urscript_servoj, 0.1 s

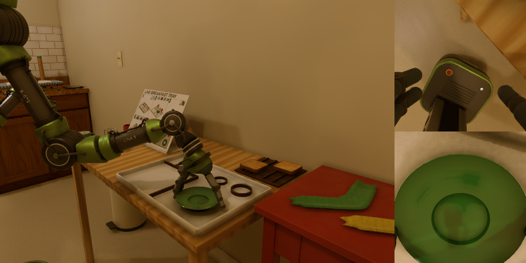R joints 58 16 93 -19 -73 -153, 337 -699 791, -1 -1 -100, -7 100 -1, 126, tips 0 -77 145, 12 74 146, -12 73 146. L joints 4 -8 136 40 -108 129, 388 177 870, 0 0 -100, 40 -91 0, 84, tips 0 51 145, 12 -50 147, -12 -50 147. Torso joints 548. Base. Camera -272 -1095 1201, 81 53 -27, 54 -84 -2
servoj([1.0116, 0.2777, 1.6233, -0.3328, -1.2671, -2.6653]) # right
rq_move(0) # right
set_thumb([0.000, -0.077, 0.145]) # right
set_index([0.012, 0.074, 0.146]) # right
set_middle([-0.012, 0.073, 0.146]) # right
servoj([0.0777, -0.1377, 2.3722, 0.6908, -1.8804, 2.2494]) # left
rq_move(86) # left
set_thumb([0.000, 0.051, 0.145]) # left
set_index([0.012, -0.050, 0.147]) # left
set_middle([-0.012, -0.050, 0.147]) # left
set_torso([0.548])
set_base([0.000, 0.000, 0.0000])

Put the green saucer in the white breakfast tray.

servoj([1.0107, 0.2744, 1.6092, -0.3350, -1.2503, -2.6586]) # right
rq_move(14) # right
set_thumb([0.000, -0.071, 0.147]) # right
set_index([0.012, 0.070, 0.147]) # right
set_middle([-0.012, 0.067, 0.149]) # right
rq_move(85) # left
set_base([0.000, 0.000, -0.0001])
